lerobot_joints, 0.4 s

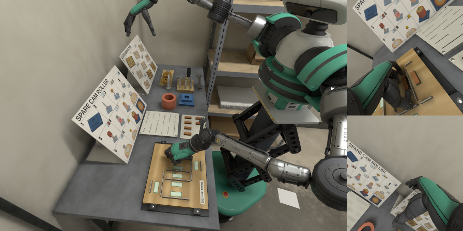R joints 106 24 -77 55 -107 82 -150, 655 -159 432, -3 1 -100, 100 0 -3, 96, tips 15 -12 123, 21 106 124, 4 106 125, -13 107 122, -28 104 102. L joints 49 63 -77 110 30 -51 60, 469 231 25, 0 1 -100, -100 8 0, 31, tips 16 -16 107, 16 -79 108, 6 -43 74, -10 -40 65, -21 -39 59. Torso joints 363. Base. Camera 506 624 657, -1 -73 -68, -100 -1 3
{"right_j1.pos": 106.2, "right_j2.pos": 24.0, "right_j3.pos": -77.3, "right_j4.pos": 54.7, "right_j5.pos": -107.1, "right_j6.pos": 82.1, "right_j7.pos": -150.0, "right_grip.pos": 100, "right_thumb_x.pos": 15.0, "right_thumb_y.pos": -12.0, "right_thumb_z.pos": 123.1, "right_index_x.pos": 21.1, "right_index_y.pos": 105.6, "right_index_z.pos": 124.2, "right_middle_x.pos": 3.9, "right_middle_y.pos": 106.3, "right_middle_z.pos": 125.3, "right_ring_x.pos": -12.5, "right_ring_y.pos": 106.7, "right_ring_z.pos": 121.6, "right_little_x.pos": -28.2, "right_little_y.pos": 104.4, "right_little_z.pos": 102.2, "left_j1.pos": 49.4, "left_j2.pos": 63.0, "left_j3.pos": -76.6, "left_j4.pos": 110.0, "left_j5.pos": 30.2, "left_j6.pos": -50.5, "left_j7.pos": 60.3, "left_grip.pos": 32, "left_thumb_x.pos": 16.4, "left_thumb_y.pos": -15.5, "left_thumb_z.pos": 107.0, "left_index_x.pos": 16.0, "left_index_y.pos": -78.9, "left_index_z.pos": 107.8, "left_middle_x.pos": 6.2, "left_middle_y.pos": -43.4, "left_middle_z.pos": 73.8, "left_ring_x.pos": -9.6, "left_ring_y.pos": -40.5, "left_ring_z.pos": 64.9, "left_little_x.pos": -21.4, "left_little_y.pos": -38.9, "left_little_z.pos": 59.4, "t1.pos": 362.7, "forward.pos": 0.0, "left.pos": 0.0, "turn_left.pos": 0.0}

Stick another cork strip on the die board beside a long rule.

{"right_j1.pos": 106.0, "right_j2.pos": 24.1, "right_j3.pos": -77.4, "right_j4.pos": 55.0, "right_j5.pos": -107.1, "right_j6.pos": 82.0, "right_j7.pos": -149.9, "right_grip.pos": 100, "right_thumb_x.pos": 14.9, "right_thumb_y.pos": -12.0, "right_thumb_z.pos": 123.1, "right_index_x.pos": 21.1, "right_index_y.pos": 105.6, "right_index_z.pos": 124.3, "right_middle_x.pos": 3.9, "right_middle_y.pos": 106.3, "right_middle_z.pos": 125.3, "right_ring_x.pos": -12.6, "right_ring_y.pos": 106.7, "right_ring_z.pos": 121.6, "right_little_x.pos": -28.2, "right_little_y.pos": 104.3, "right_little_z.pos": 102.2, "left_j1.pos": 52.1, "left_j2.pos": 65.0, "left_j3.pos": -78.1, "left_j4.pos": 113.1, "left_j5.pos": 36.0, "left_j6.pos": -54.1, "left_j7.pos": 58.0, "left_grip.pos": 32, "left_thumb_x.pos": 16.3, "left_thumb_y.pos": -15.5, "left_thumb_z.pos": 106.9, "left_index_x.pos": 15.9, "left_index_y.pos": -79.0, "left_index_z.pos": 107.8, "left_middle_x.pos": 6.2, "left_middle_y.pos": -43.3, "left_middle_z.pos": 74.3, "left_ring_x.pos": -9.6, "left_ring_y.pos": -40.5, "left_ring_z.pos": 64.9, "left_little_x.pos": -20.9, "left_little_y.pos": -39.1, "left_little_z.pos": 59.1, "t1.pos": 364.0, "forward.pos": 0.1, "left.pos": -0.2, "turn_left.pos": 0.0}
